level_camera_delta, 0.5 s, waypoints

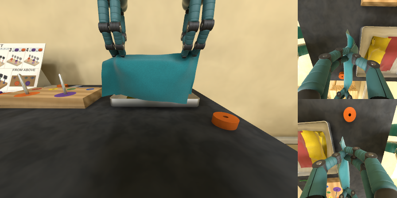R 94 -26 251, 0 100 -2, -3 -2 -100, 0, tips 0 -12 144, 12 0 142, -12 -3 145. L -74 -27 266, -2 100 0, 4 1 100, 0, tips 0 7 143, 12 0 143, -12 -3 144. Base. Head 0 20. Camera 155, 0 34 94, 100 0 0

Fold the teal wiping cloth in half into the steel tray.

R500500500500500500501t500519490i500493497m500484491 L500500500500500500501t500481490i500512493m500514493 B500495500
